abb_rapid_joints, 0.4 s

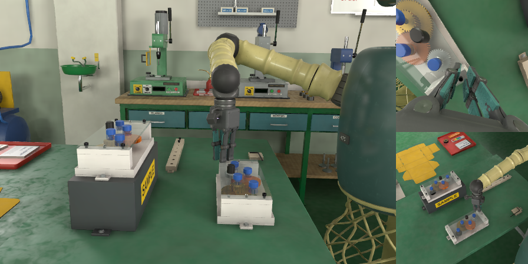R joints 111 29 76 118 105 79 -129, 592 20 941, -1 0 -100, 55 -83 0, 16. Torso joints 552. Base. Camera 761 1029 1271, -9 -97 -25, -100 8 2
MoveAbsJ [110.7,29.5,75.8,117.6,104.8,78.8,-129.2], vmax, fine, tool0;
g_MoveTo 16.1;
Set_torso [552.3];
Set_base [0.0,0.0,0.0];

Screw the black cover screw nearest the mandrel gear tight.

MoveAbsJ [109.6,29.5,77.2,117.7,104.2,79.9,-138.9], vmax, fine, tool0;
g_MoveTo 0.2;
